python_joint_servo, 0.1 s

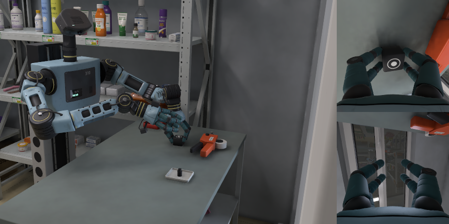R joints 63 33 -61 94 33 -42 -53, 680 -46 994, 83 45 -34, -48 88 0, 33, tips 18 -25 131, 19 25 131, -19 25 131, -19 -25 131. L joints 58 26 -50 85 -130 99 56, 577 151 847, 22 -1 -98, 94 26 20, 40, tips 19 27 130, 19 -29 131, -19 -29 131, -19 27 131. Torso joints 611. Base. Camera 1348 -1189 1436, -51 81 -29, 85 53 2
right.servo_j([1.108, 0.579, -1.060, 1.648, 0.573, -0.726, -0.927])
right.gripper.move(0.033)
right.move_thumb(0.018, -0.025, 0.131)
right.move_index(0.019, 0.025, 0.131)
right.move_middle(-0.019, 0.025, 0.131)
right.move_ring(-0.019, -0.025, 0.131)
left.servo_j([1.017, 0.457, -0.879, 1.483, -2.272, 1.726, 0.986])
left.gripper.move(0.040)
left.move_thumb(0.019, 0.027, 0.130)
left.move_index(0.019, -0.029, 0.131)
left.move_middle(-0.019, -0.029, 0.131)
left.move_ring(-0.019, 0.027, 0.131)
torso.move(0.611)
base.move(0.000, 0.000, 0.000)

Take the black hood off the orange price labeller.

right.servo_j([1.108, 0.578, -1.060, 1.647, 0.573, -0.726, -0.928])
left.servo_j([1.015, 0.458, -0.879, 1.483, -2.272, 1.723, 0.985])
left.gripper.move(0.044)
left.move_thumb(0.019, 0.030, 0.130)
left.move_index(0.019, -0.032, 0.131)
left.move_middle(-0.019, -0.032, 0.131)
left.move_ring(-0.019, 0.030, 0.131)
